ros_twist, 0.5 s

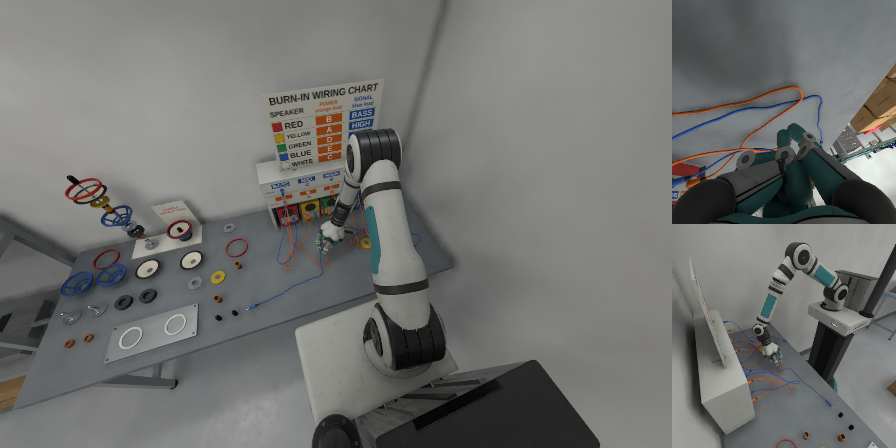R 511 41 61, -20 45 -87, -35 79 50, 27, tips 0 40 58, -14 9 70, 7 10 147, -7 10 148, 11 0 74. Base. Camera 13 162 918, 57 -20 -80, -33 -94 0

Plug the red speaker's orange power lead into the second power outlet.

twist: {linear: {x: -0.017, y: -0.001, z: -0.050}, angular: {x: 0.00, y: 0.00, z: 0.00}}
gripper: {position: 0.023}
thumb: {thumb_x: 0.000, thumb_y: 0.000, thumb_z: 0.000}
index: {index_x: 0.000, index_y: 0.000, index_z: 0.000}
middle: {middle_x: 0.000, middle_y: 0.000, middle_z: 0.000}
ring: {ring_x: 0.000, ring_y: 0.000, ring_z: 0.000}
little: {little_x: 0.000, little_y: 0.000, little_z: 0.000}
cmd_vel: {linear: {x: 0.000, y: 0.000}, angular: {z: 0.000}}
